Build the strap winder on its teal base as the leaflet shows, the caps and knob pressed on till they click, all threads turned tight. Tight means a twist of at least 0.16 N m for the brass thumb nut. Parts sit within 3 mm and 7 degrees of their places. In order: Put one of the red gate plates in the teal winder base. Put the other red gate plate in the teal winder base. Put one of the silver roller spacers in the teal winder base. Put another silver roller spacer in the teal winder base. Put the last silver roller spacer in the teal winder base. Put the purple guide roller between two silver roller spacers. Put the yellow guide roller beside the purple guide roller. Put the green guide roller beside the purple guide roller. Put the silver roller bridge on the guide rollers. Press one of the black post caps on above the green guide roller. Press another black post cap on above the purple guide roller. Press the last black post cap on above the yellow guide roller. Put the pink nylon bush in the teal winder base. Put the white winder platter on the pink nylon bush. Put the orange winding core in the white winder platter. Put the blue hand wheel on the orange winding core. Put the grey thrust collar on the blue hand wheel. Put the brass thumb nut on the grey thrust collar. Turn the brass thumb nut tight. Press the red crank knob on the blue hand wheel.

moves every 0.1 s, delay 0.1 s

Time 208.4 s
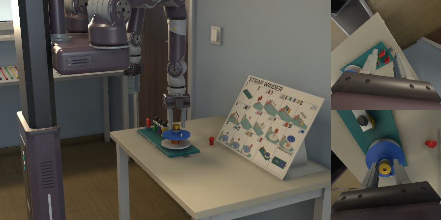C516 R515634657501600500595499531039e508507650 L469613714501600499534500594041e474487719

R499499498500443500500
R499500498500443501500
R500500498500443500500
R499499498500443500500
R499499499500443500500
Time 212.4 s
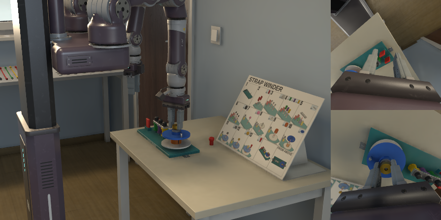C516 R514634656499600499422500563027e508507650 L469613714501600500534500594041e474487719

R504500505501557498500
R504499504501545498500
R505499504501532498500
R505499503501525497500
R505499503501524497500
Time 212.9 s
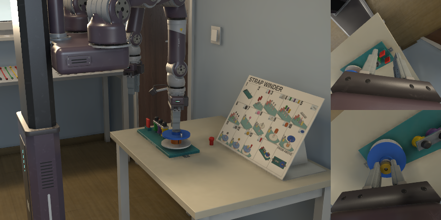C516 R513634657499600500494500600027e508508650 L469613714501600500534500594041e474487719

R505499503501525498500
R505499502501525498500
R505499502500525498500
R505499502500525498500
R505499502500524498500
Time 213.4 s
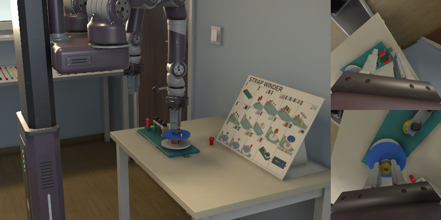C516 R514634657499600500539501592027e508508650 L469613714501600500534500594041e474487719

R505499501500524498500
R505499501500525498500
R505499501500525498500
R504499501500524498500
R504499500500524498500
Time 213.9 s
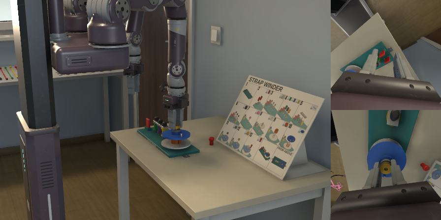C516 R514634657499600500575501566027e509508650 L469613714501600500534500594041e474487719

R504499500500525498500
R504499500500525498500e497500497 Le501500500
R504499500500524498500e498500499
R504499500500525498500e497500498 Le502500501
R503499500500525498500e498500500
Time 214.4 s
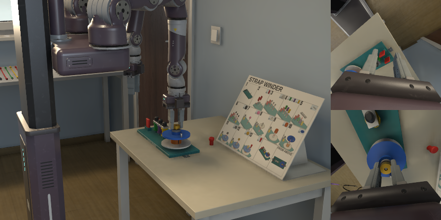C516 R514634657499600500596501527027e509508650 L469613714501600499534500594041e474487719

R503499500500524498500
R500499499500496500500
hold
hold
hold
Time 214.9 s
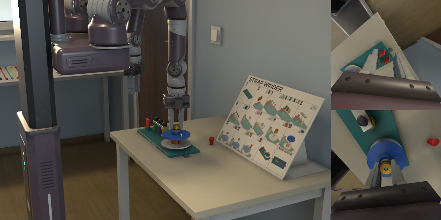C516 R514634657500600500599500516027e508507650 L469613714501600499534500594041e475487719

hold
R500499499500504500500
R500499499500508500500
R500499499500511500500
R500499499500511500500
R500499499500507500500
